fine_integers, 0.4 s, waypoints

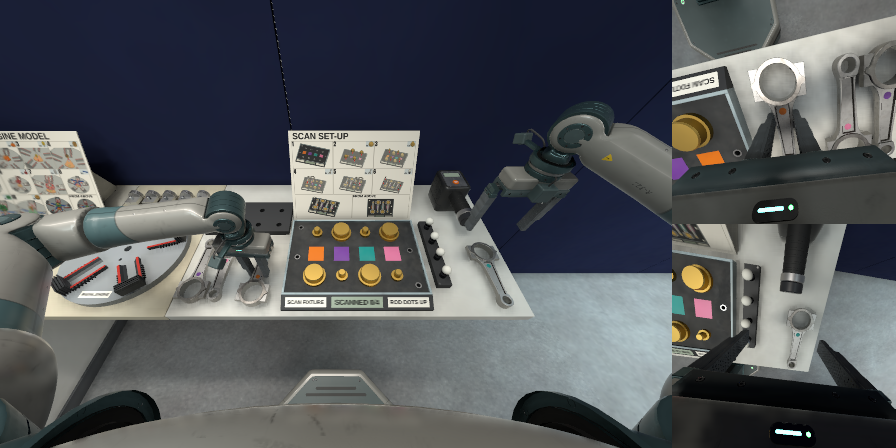R 505 -417 154, 0 0 -100, 0 -100 0, 128. L 448 228 3, 0 0 -100, 6 100 0, 32. Base. Head 0 50. Camera 133 0 602, 64 0 -77, 0 -100 0
50526,-41694,15394,-31407,1,40,12800,44817,22766,341,-979,-31394,-21,3220,0,0,0,14,8711

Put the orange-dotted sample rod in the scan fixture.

50456,-41693,15436,-31394,1,26,12800,45885,19402,7893,-704,-31405,-5,0,4,6,3,-13,8716
